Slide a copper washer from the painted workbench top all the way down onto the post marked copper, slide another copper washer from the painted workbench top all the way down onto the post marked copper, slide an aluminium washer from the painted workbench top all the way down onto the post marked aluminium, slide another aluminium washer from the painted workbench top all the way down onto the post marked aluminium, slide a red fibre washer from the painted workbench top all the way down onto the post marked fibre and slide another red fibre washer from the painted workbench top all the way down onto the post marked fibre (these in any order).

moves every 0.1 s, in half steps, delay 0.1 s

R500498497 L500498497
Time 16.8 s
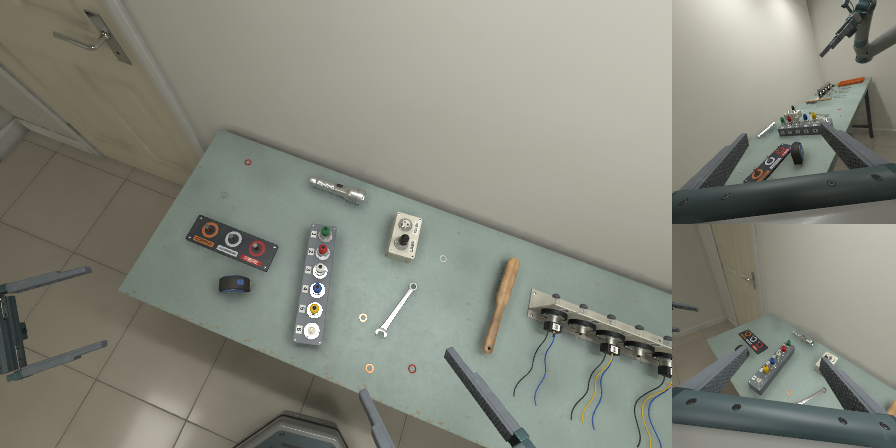C569 R532622242464550579593510536128e621643178 L399656269593510535533517407128e352686170

B500503495
B500511482
B500522464
B500531449
R494498499 B501538438
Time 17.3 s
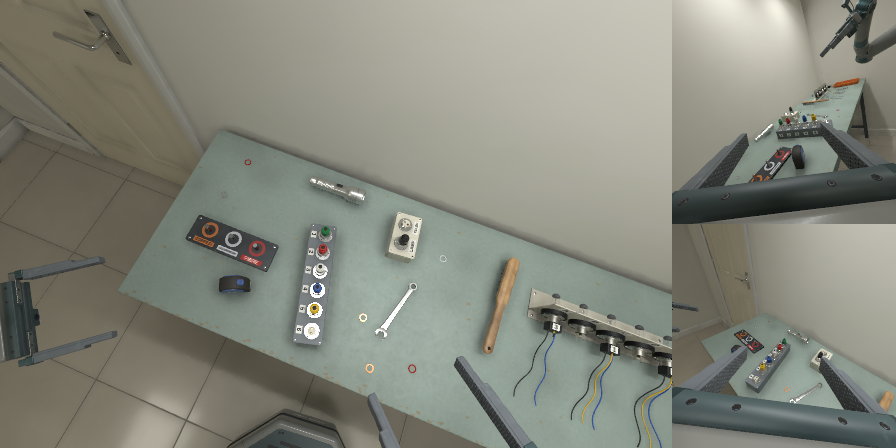C569 R536622240469550581595510530128e620643172 L405656275595511528526517405128e351686177

B501542431
B501542430
L502498499 B501538436
B501531447
B500523462
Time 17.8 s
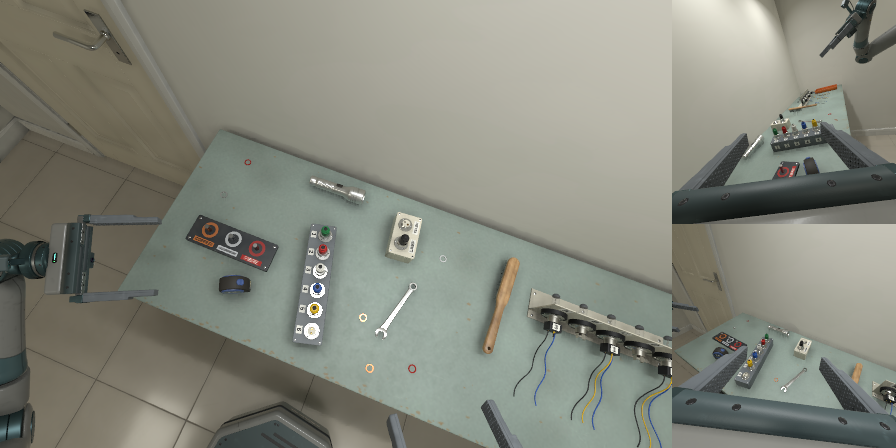C569 R543622229489550586599510507128e610643144 L424656294599510505504517402128e350686211

B500512480
hold
hold
hold
hold
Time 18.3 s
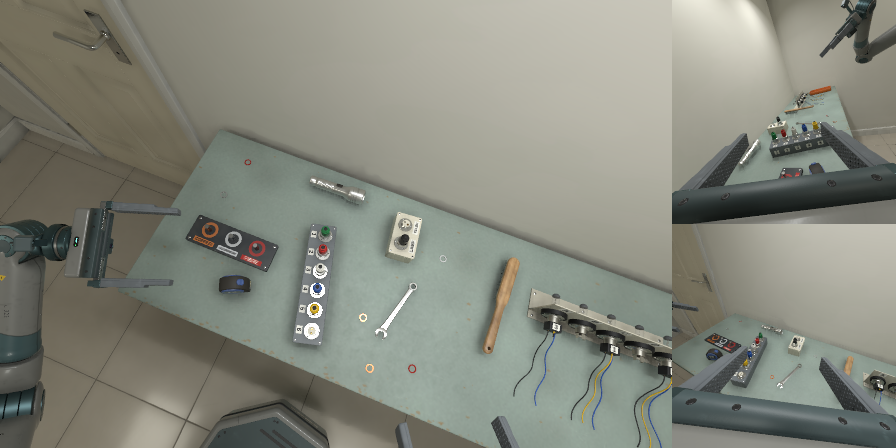C569 R546622226493550586599510502128e606643135 L430656297599511500498517402128e351686221

hold
L500480500500500500460
L503456500500500500460
L504426502495500496460
L505404504489498493460
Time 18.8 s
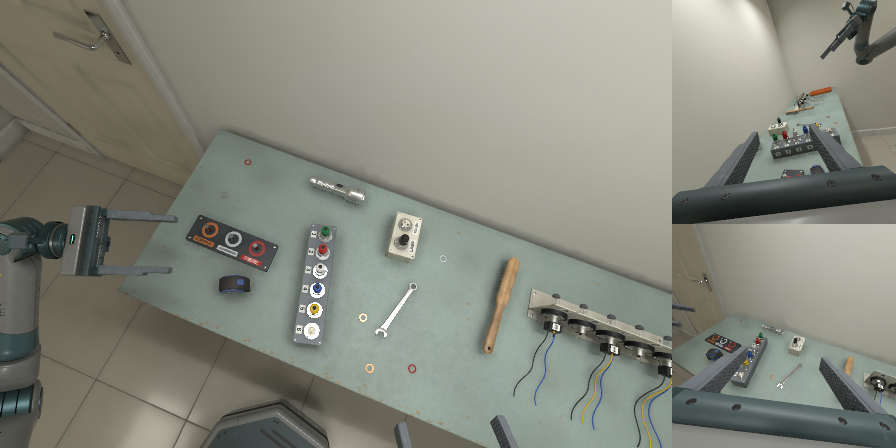C569 R545622227493550586599510502128e606643136 L430652298599510500498517401087e351685222

L508382507480498488471
L511364507475498484500
L513356507472498484500
L515352506473498485500
L519352508475496487500
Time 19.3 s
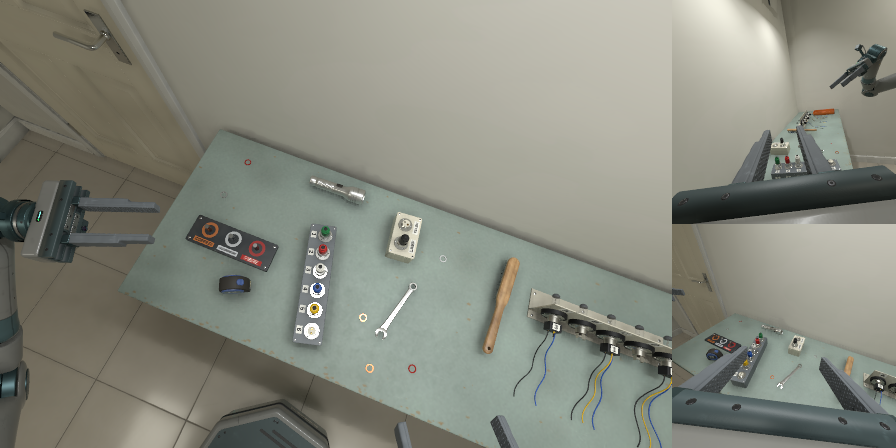C569 R545622227493550586599510502128e606643136 L432627300600502500500501400045e348676231

L524356512476494488500
L531358517477490487500
L537362525479486489500
L546370540480480488500e501428550
L555382558485474487500e505430549
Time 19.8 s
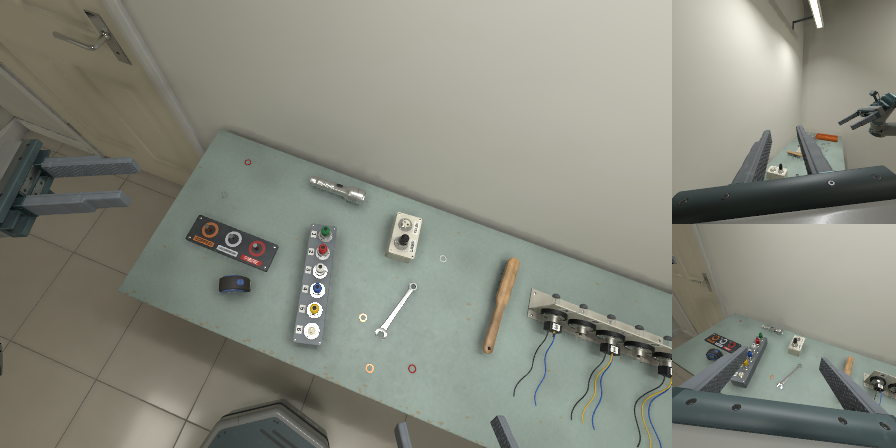C569 R545622227493550586599510502128e606643136 L438597304600494507506483402045e345660242

L566402578492466483500e518444546
L574424595500460480500
L580448600508458478500
L586470598517458479500
L595488583523462477500
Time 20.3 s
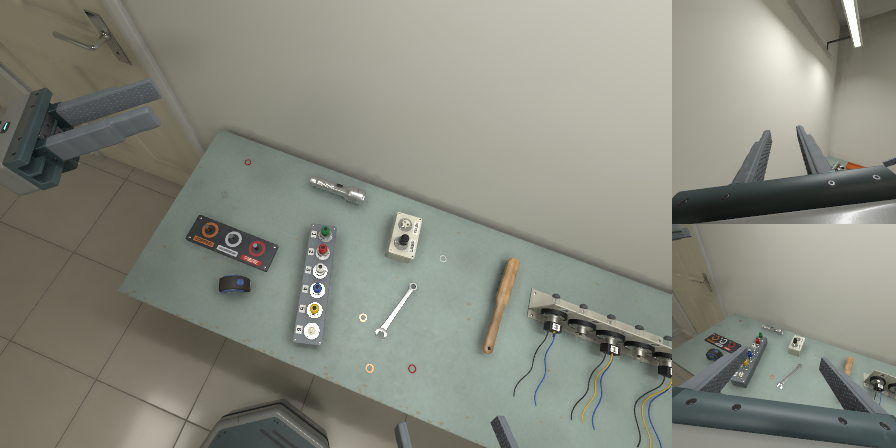C569 R545622227493550586599510502128e606643136 L453579322594483531527478406045e349648252

L603502567529466475500
L612514540529474469500e630590523
L613524516526478465500
L603534493516486459500
L585540479507490454500
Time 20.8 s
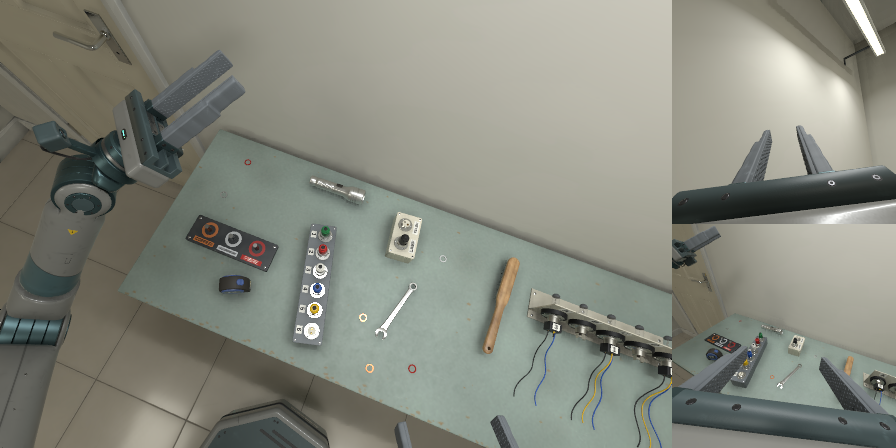C569 R546622227493550586599510502128e606643136 L475581334579458544543487410045e370660259

L558546473496496452500
R499498496 L536552472489500453500
L516558475481502456500e573586441
L504562476475506458500e571586432
L503570475471508462500
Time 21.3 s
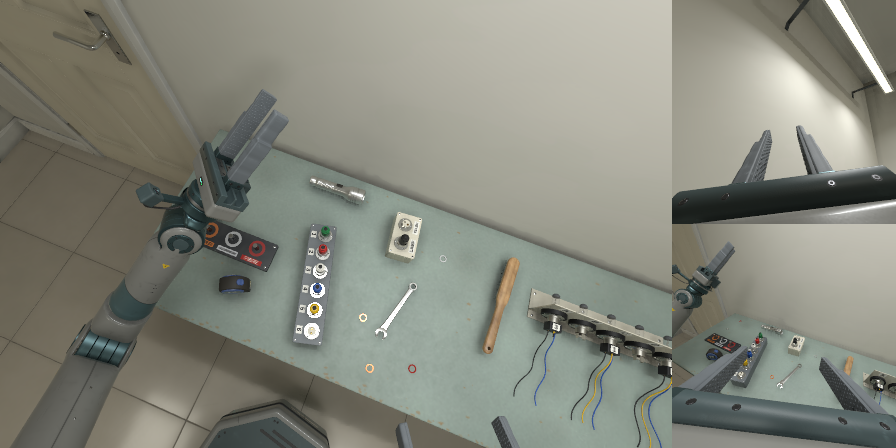C569 R546622227493550586599510502128e606643136 L485592330561437548537469412045e391681251

L514572469469512466500
L541574455470518478500
L572568439476522488500
L598556427484524502500
L611548421491524512500
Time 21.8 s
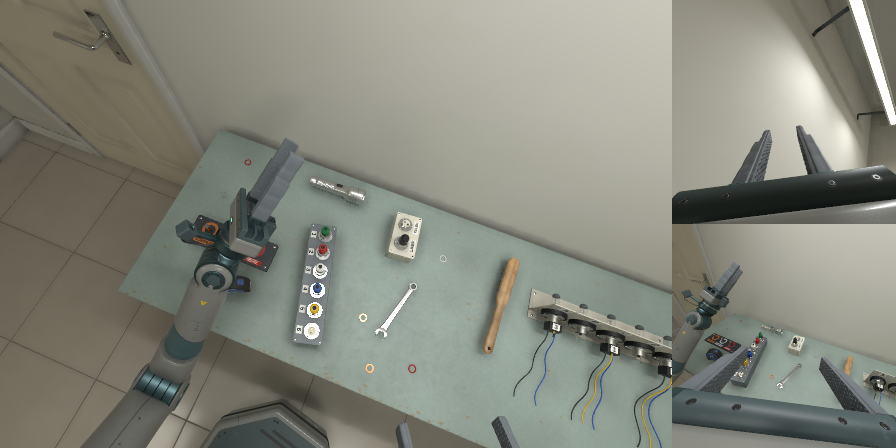C569 R546622227493550586599510502128e606643136 L493608321555438555520445418045e415700230

L616540418499522518500
L616540415503520523500
L613544414506518528500
L612548413508518529500
L606554412512516531500
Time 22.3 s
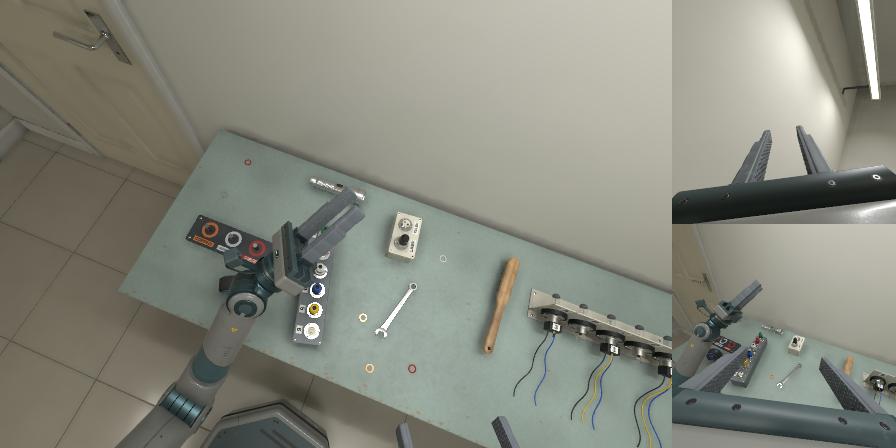C569 R546622227493550586599510502128e606643136 L518618304571447546515448416045e428704220

L604560412513516533500
L598570414513514536500
L593576415512514539500e509504488
L589586416514512540500
L583594421515510542500
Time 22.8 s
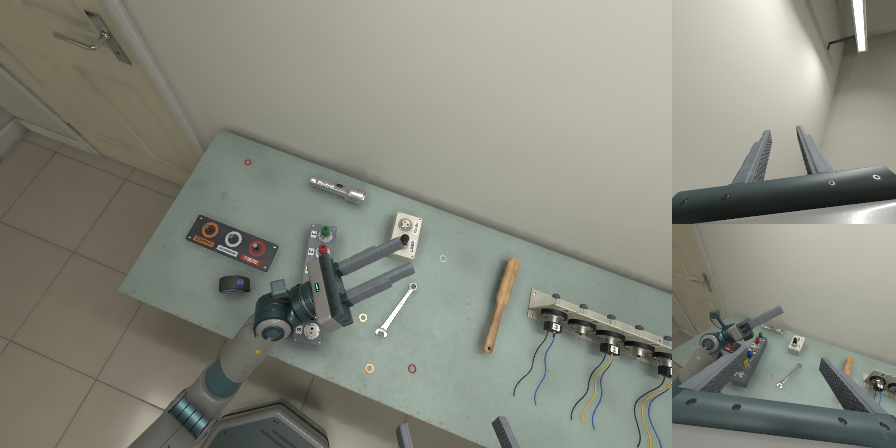C569 R546622226493550586599510502128e606643136 L540632286587464534518460410045e432706215

L576602425513508546500
L568608432511506547500
L561610438510504548500
L549604446507502545500
L533572464505502532500
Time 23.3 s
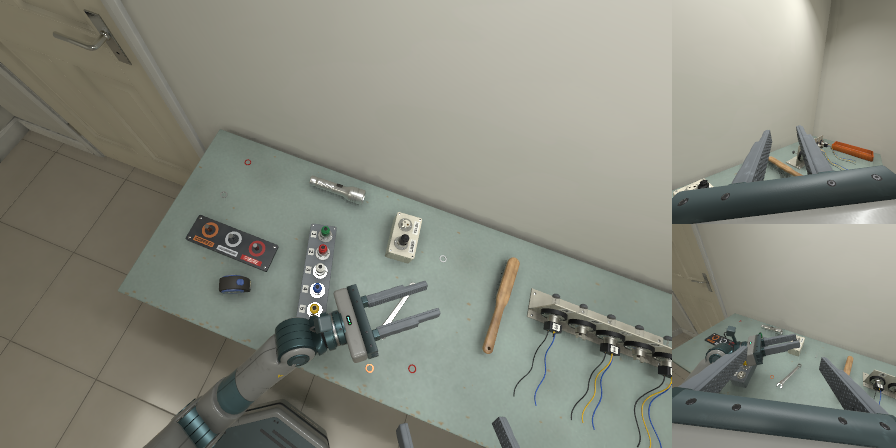C569 R546622226493550586599510502128e606643136 L556655271596492528525475406045e435707209

hold
L502510496
L497500500500500503500
hold
hold
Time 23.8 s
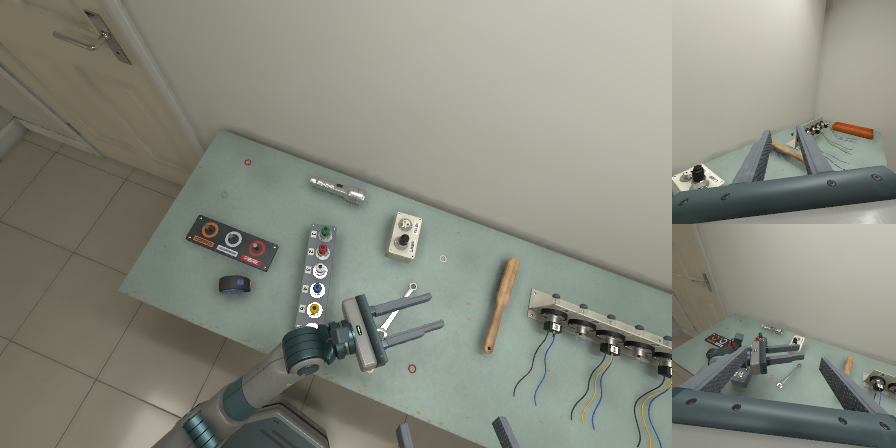C569 R546622227493550586599510502128e606643136 L559662268596502527527479406045e438708207

hold
hold
hold
L496496498
L496494498
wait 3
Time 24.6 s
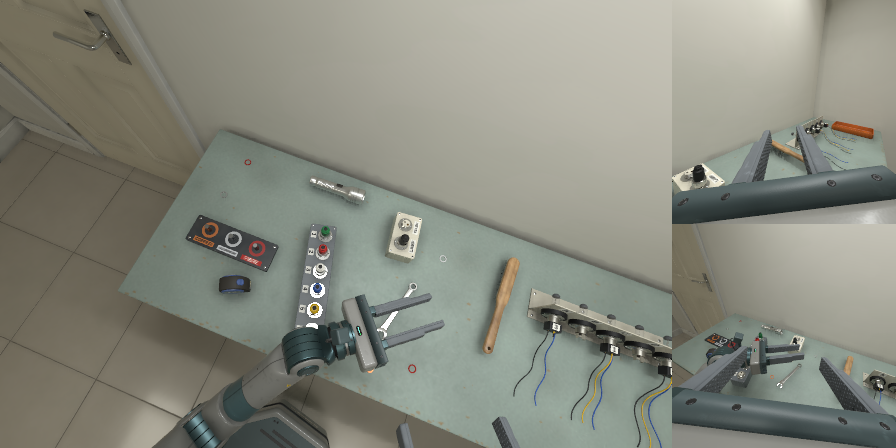C569 R546622226493550586599510502128e606643136 L559662267596503527527479406045e438708207

L509532485501500514500
L521566471502498532500
L527592456500498546500
L523590454498496547500
L512572460498498540500
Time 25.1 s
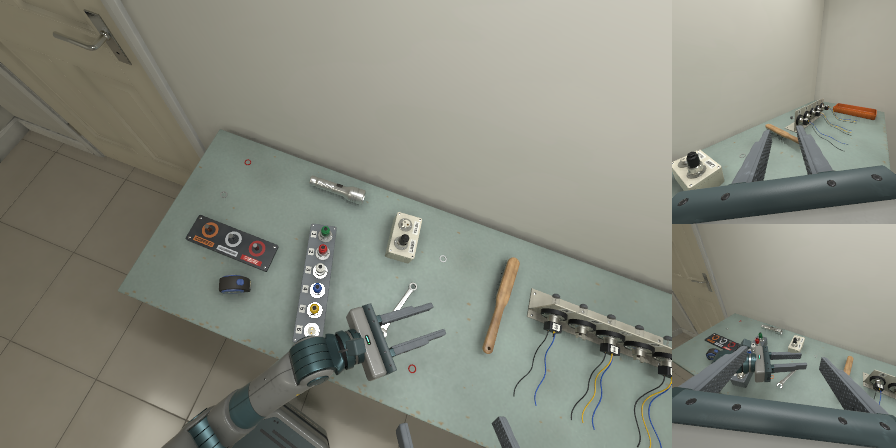C569 R546622226493550586599510502128e606643136 L563672263594519528531485406045e441707204

L505552468496498531500
L500534474498498524500e513492507
L503518478499498518500e475482572
L499514486500500513500e441472622
L495510494e445474611
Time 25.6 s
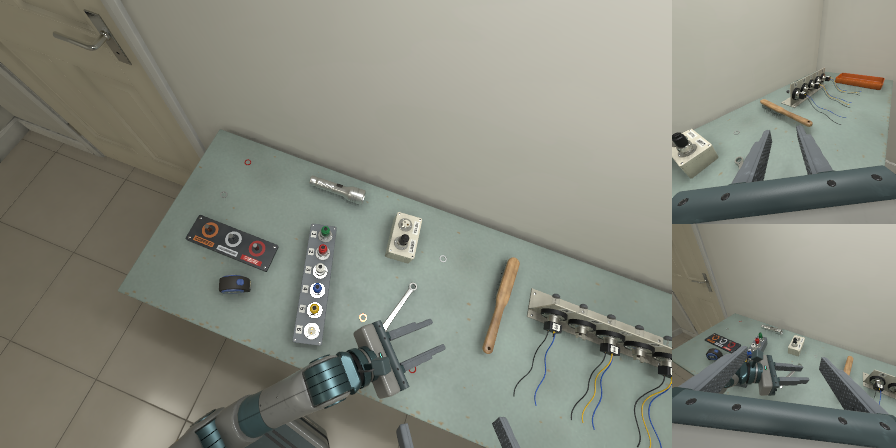C569 R546622226493550587599510502128e606643136 L565682256588538530535491407045e445706204

Le467484561
hold
hold
hold
L496504495499502506496
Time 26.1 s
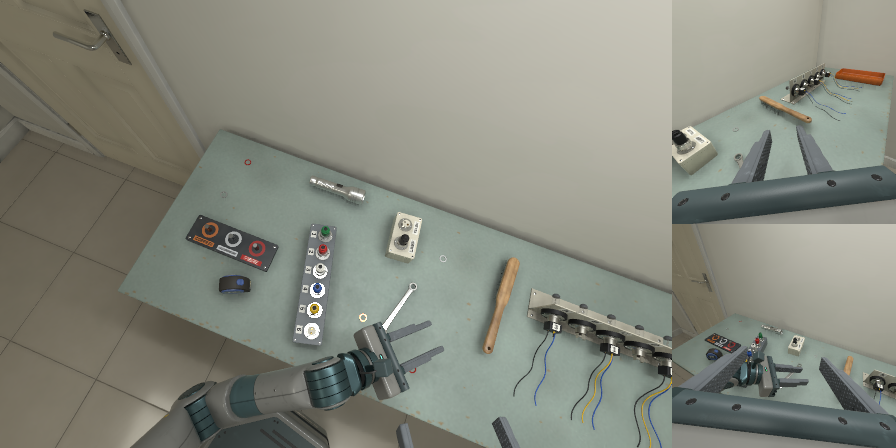C569 R546622226493550587599510502128e606643136 L564683256587540529535491407045e437703217

L496510488500506510500
L494518476498510517500
L493526468499514521500
L492536458499518528500
L490546452500520533500
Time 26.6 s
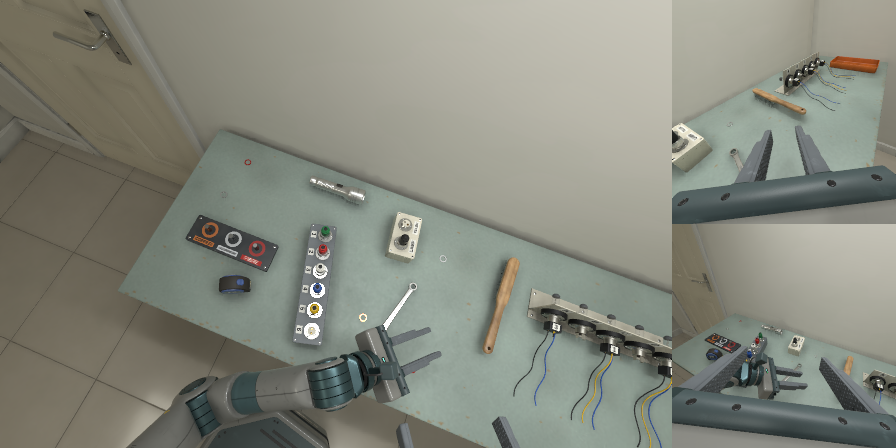C569 R546622226493550586599510502128e606643136 L564687252584549524530494405041e438702220

L491552449500520533500
L488558449499518531500
L489556453500516526500
L489550460499512521500
L493538468498508514500
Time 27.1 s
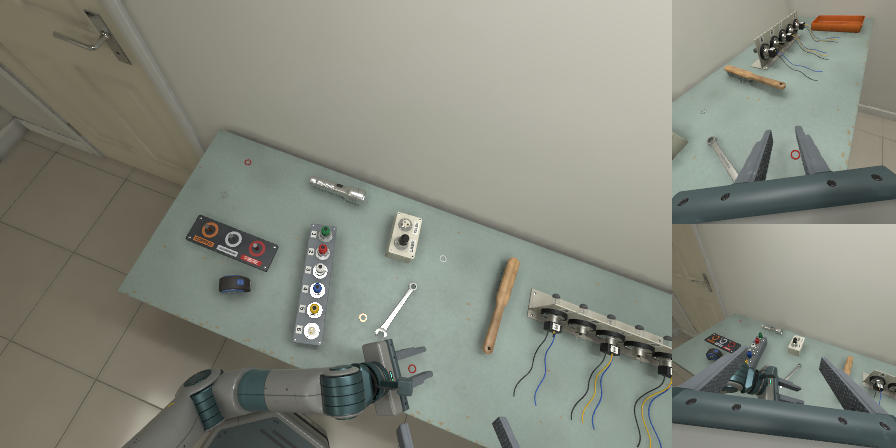C569 R546622226493550586599510502128e606643136 L562699242574566513518499402041e440698224

L493526478499506511500
L495514486
hold
hold
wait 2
L500496500e490482533
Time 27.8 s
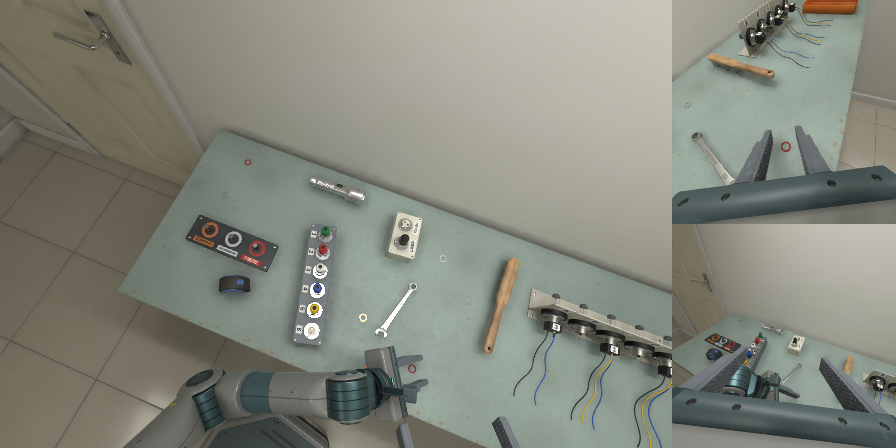C569 R546622226493550587599510502128e606643136 L561704238570571510515500401041e441698224

Le479462567
Le472444595
Le474436596
Le477430594
L496498498e482424590
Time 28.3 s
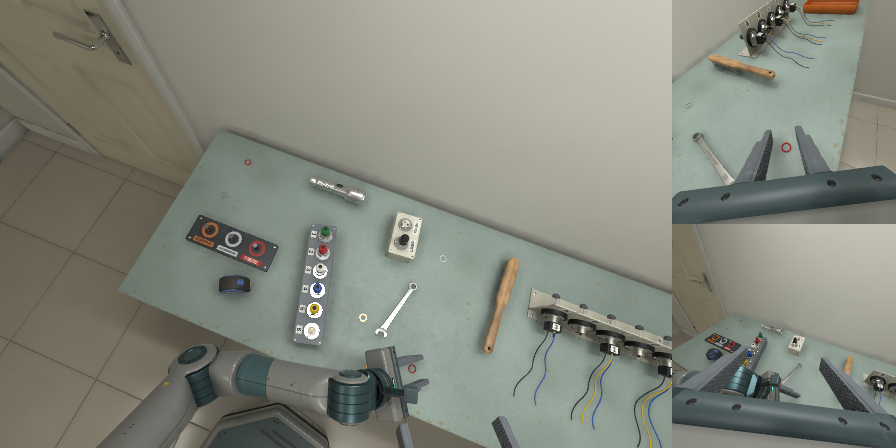C569 R546622227493550586599510502128e606643136 L562703238570571511515500401041e438691237

Le486418587
Le491414580
Le496410574
Le502408567
Le505404562
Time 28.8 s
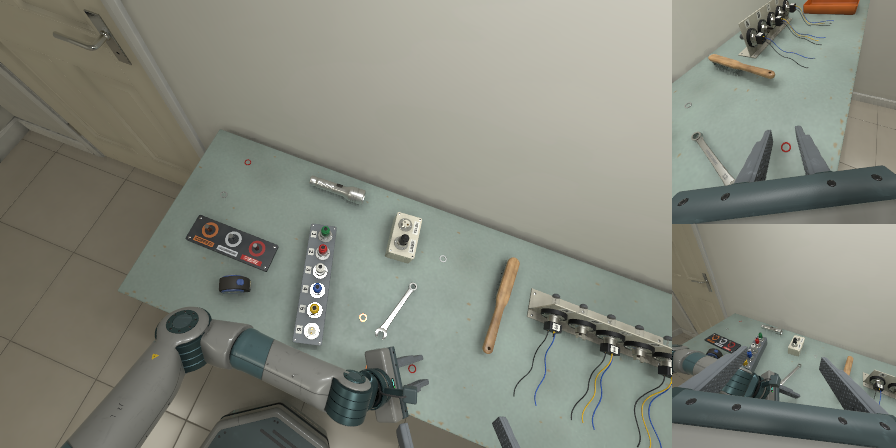C569 R546622227493550587599510502128e606643136 L562703238570571511515500401041e435674254

Le510402555
Le514400550
Le519400544
Le522400538
Le527398532
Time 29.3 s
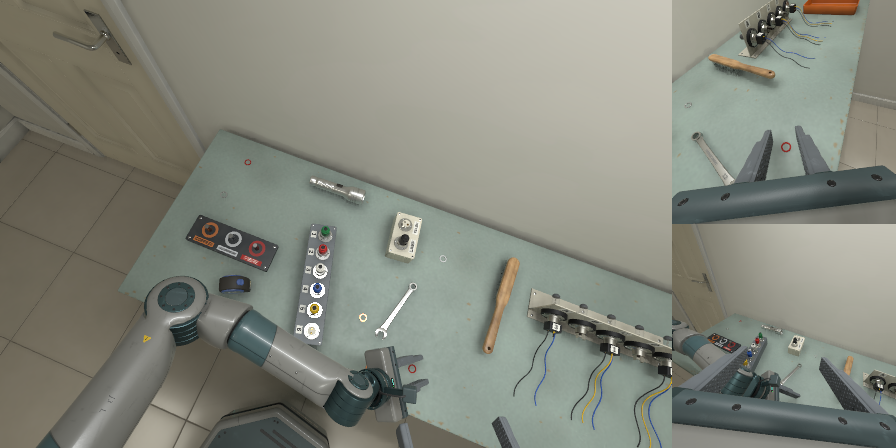C569 R546622226493550586599510502128e606643136 L562704238570571511515500401041e437654266

Le530400525
Le530402519
Le529422511
hold
hold
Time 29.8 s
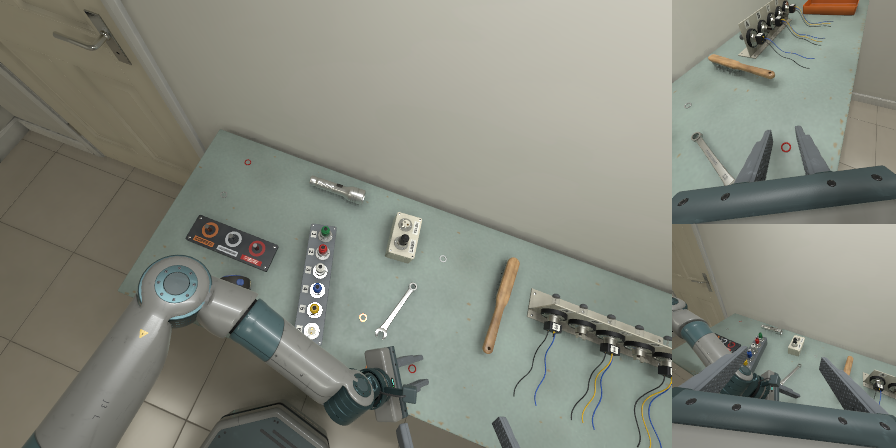C569 R546622226493550587599510502128e606643136 L562703238570571511515500401041e443634271

hold
hold
L496514501500500500492
L494530499
L493538501
